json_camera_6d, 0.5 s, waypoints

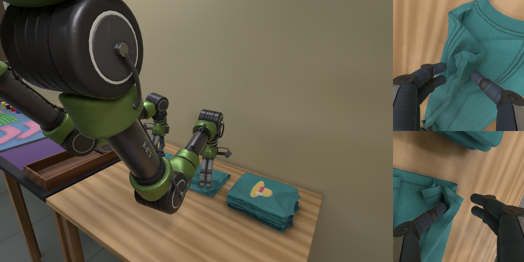R 37 193 872, -10 99 -13, -12 -14 -98, 40, tips 0 -29 146, 12 27 146, -12 28 147. L -181 106 1047, -15 99 -1, 25 5 97, 40, tips 0 29 146, 12 -28 147, -12 -28 147. Base. Camera 557, 3 -92 -38
{"right": {"position": [0.037, 0.193, 0.872], "rotation": [0.988, 0.085, -0.133, -0.120, -0.138, -0.983], "gripper": 0.040, "thumb": [0.000, -0.029, 0.146], "index": [0.012, 0.027, 0.146], "middle": [-0.012, 0.028, 0.147]}, "left": {"position": [-0.181, 0.106, 1.047], "rotation": [-0.958, -0.137, 0.253, 0.249, 0.049, 0.967], "gripper": 0.040, "thumb": [0.000, 0.029, 0.146], "index": [0.012, -0.028, 0.147], "middle": [-0.012, -0.028, 0.147]}, "base": [0.000, 0.000, 0.000]}

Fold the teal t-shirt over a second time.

{"right": {"position": [0.032, 0.196, 0.867], "rotation": [0.987, 0.088, -0.131, -0.145, 0.181, -0.973], "gripper": 0.040, "thumb": [0.000, -0.029, 0.145], "index": [0.012, 0.028, 0.146], "middle": [-0.012, 0.028, 0.147]}, "left": {"position": [-0.180, 0.109, 1.039], "rotation": [-0.958, -0.141, 0.250, 0.279, -0.248, 0.928], "gripper": 0.040, "thumb": [0.000, 0.029, 0.146], "index": [0.012, -0.028, 0.147], "middle": [-0.012, -0.027, 0.147]}, "base": [0.000, 0.000, 0.000]}
